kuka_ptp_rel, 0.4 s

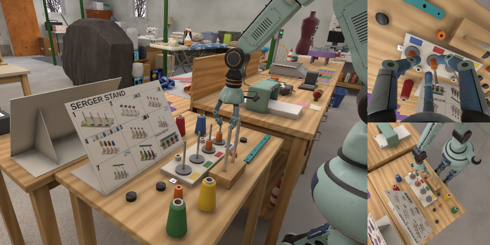R joints -5 18 118 0 37 -81, 406 44 142, 0 2 -100, 7 100 2, 38, tips 0 -27 146, 24 14 147, -23 13 146. Torso joints 279. Camera 38 811 505, 55 -73 -41, -78 -62 5

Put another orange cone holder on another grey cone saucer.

PTP_REL {A1 -2.59, A2 -0.30, A3 8.62, A4 -1.25, A5 -8.52, A6 -10.67}
GRIP(37.8)
